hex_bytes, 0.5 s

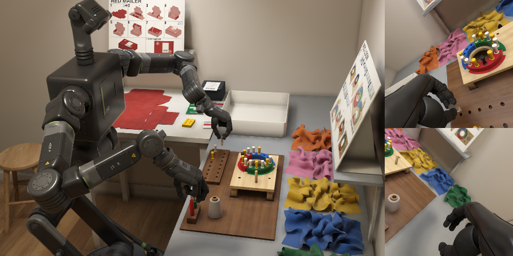R -44 829 1151, 0 100 0, 100 0 -5, 30, tips 15 24 124, 23 69 126, 6 69 125, -10 40 66, -21 39 59. L 77 916 1686, 1 100 1, -100 1 -4, 4, tips 15 -36 124, 23 -55 125, 7 -56 126, -10 -40 62, -21 -39 56. Base. Camera 1039, -2 46 89, 100 5 0

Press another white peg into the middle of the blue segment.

7FB806804800800800B1C800800800800800800800800800800800800800800800AEE36C5F482E7E26ECFFF7F87D47F680180F7FD7F980E7FE8027F57CD7F57F97DE800800800
